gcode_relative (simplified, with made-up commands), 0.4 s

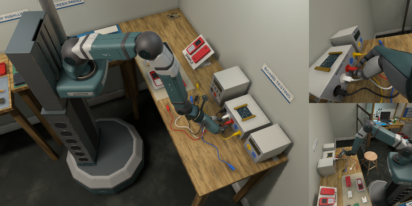R 708 -167 849, 76 38 -53, 34 -93 -17, 5, tips 15 33 124, 16 62 127, 6 43 74. Base. Camera 394 -763 1908, -1 56 -83, 100 -1 -2

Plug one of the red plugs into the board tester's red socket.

G91 G1 X0.1 Y0.1 Z-4.5 A0.0 B0.0 C0.0 S5.7
M100 (index) 0.7 -1.7 0.0
